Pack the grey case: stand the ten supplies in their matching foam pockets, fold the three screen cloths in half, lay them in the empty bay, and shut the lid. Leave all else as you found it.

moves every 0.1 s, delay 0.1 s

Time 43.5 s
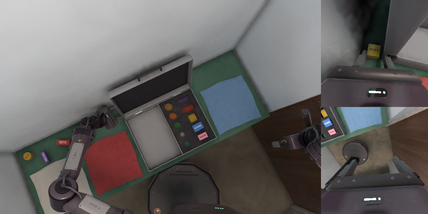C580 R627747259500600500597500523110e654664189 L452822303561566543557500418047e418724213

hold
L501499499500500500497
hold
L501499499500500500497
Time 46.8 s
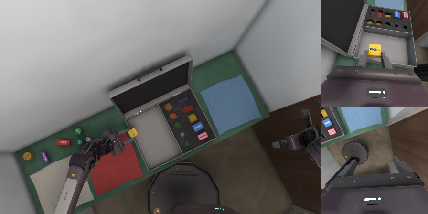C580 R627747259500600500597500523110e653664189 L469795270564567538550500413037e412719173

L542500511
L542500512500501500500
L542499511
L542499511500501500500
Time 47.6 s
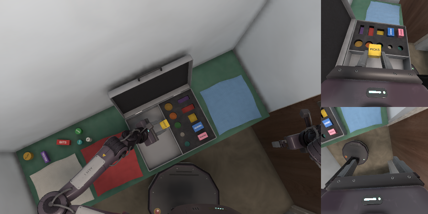C580 R627747259500600500597500523110e654664189 L506795281566567534546500411037e414717203

L541499512500501500500e518498542
L541500511500502499500e521501542
L541499512
L540502512500501500500
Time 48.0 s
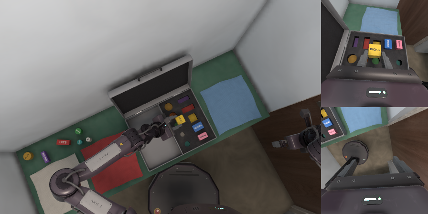C580 R627747259500600500597500523110e654664189 L525795286567567533544500410037e422716221

L538506510
L528514507500501500500
L516522503
L506522501
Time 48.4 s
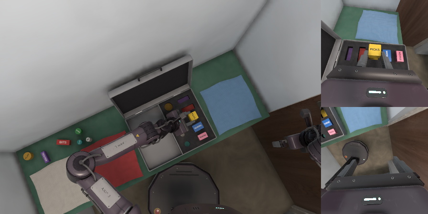C580 R627747259500600500597500523110e654664189 L540800291567567532543499410037e432719235

L500517499e507507506
L498511499
L498506499
L499504499
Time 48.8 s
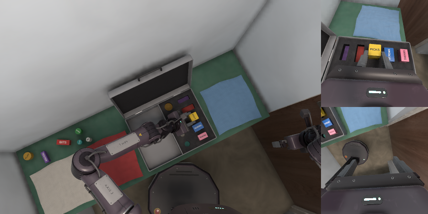C580 R627747259500600500597500523110e654664188 L540807291567567532543500410037e435722238

L500503499
L500502499
L499501499
L499501499
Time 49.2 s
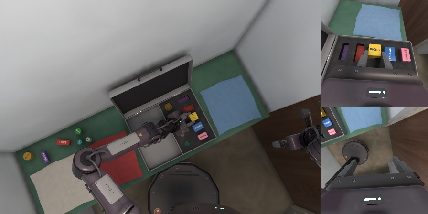C580 R627747259500600500597500523110e654664189 L540809291567567532543500410037e436723238

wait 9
L499499499
hold
hold
hold
L500500499
L500501499
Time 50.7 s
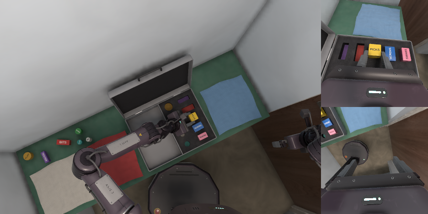C580 R627747259500600500597500523110e654664189 L540809291567567532543500410037e436723238

L500501499
hold
L500500499
L500501499
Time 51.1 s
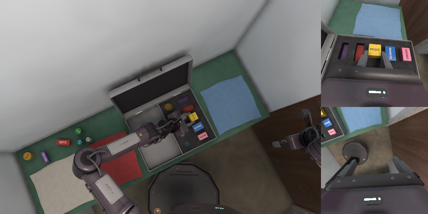C580 R627747259500600500597500523110e654664189 L540810291567567532543500410037e436724238

hold
L499501499
L499501499
L499501499
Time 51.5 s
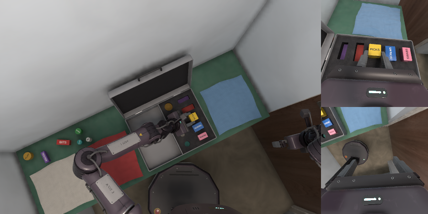C580 R627747259500600500597500523110e654664189 L540810291567567532543500410037e436724238

L500501499
L500502499
L499502499
L499502499
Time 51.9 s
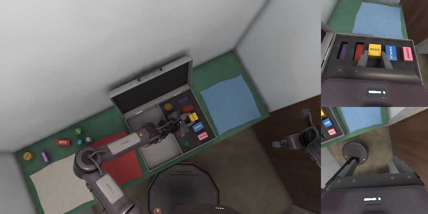C580 R627747259500600500597500523110e654664189 L540811291567567532543500410037e436725239

L499502499
L500502499
L500502499
hold
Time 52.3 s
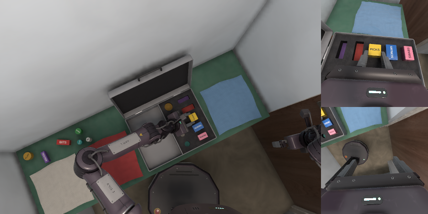C580 R627747259500600500597500523110e654664189 L540813291567567532543500410037e437725239

hold
hold
L499500499501500500506
hold
L500499499500500500500
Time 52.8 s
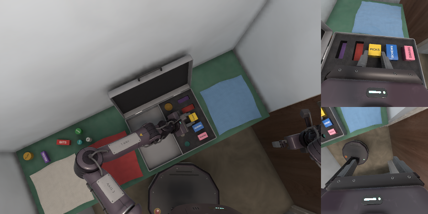C580 R627747259500600500597500523110e654664189 L540813291567567532543500410037e437726239

L500499499
hold
hold
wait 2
L496489497
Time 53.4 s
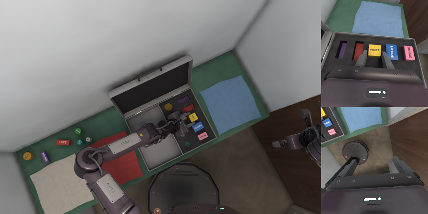C580 R627747259500600500597500523110e654664189 L540813291567567532543500410043e437726239

L492478496
L487470494e485481488
L482468491500499500500
L477475491498494501500
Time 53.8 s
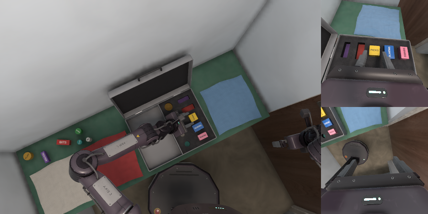C580 R627747259500600500597500523110e654664188 L537805289567567532543500410043e432721235

L473485492496488502500
L470492492495485503500
L468496491495485503500
L466498490495485502500
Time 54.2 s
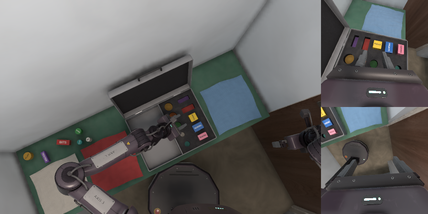C580 R627747259500600500597500523110e654664189 L526797286560570539557497418043e424717225

L466498489495485502500e487496476
L466498489495485503500e488495478
L466498489495485503500e490497477
L465498489495484503500
